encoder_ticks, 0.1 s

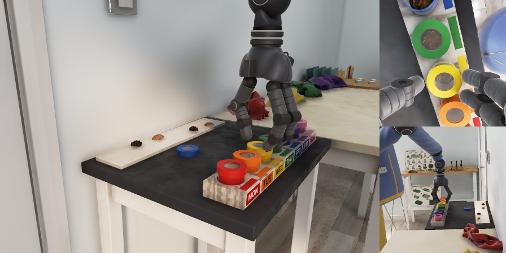R joints 116 11 -113 122 -62 13 16, 556 79 79, 0 0 -100, -100 -5 0, 49, tips 0 -37 177, 15 35 178, -15 35 178. Torso joints 568. Camera 122 525 274, 81 -51 -28, -53 -85 1
3365,2173,766,3435,1339,2191,2230,49,0,-37,177,15,35,178,-15,35,178,568

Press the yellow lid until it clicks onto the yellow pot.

3368,2173,770,3435,1337,2197,2230,26,0,-25,177,15,24,178,-15,23,178,568
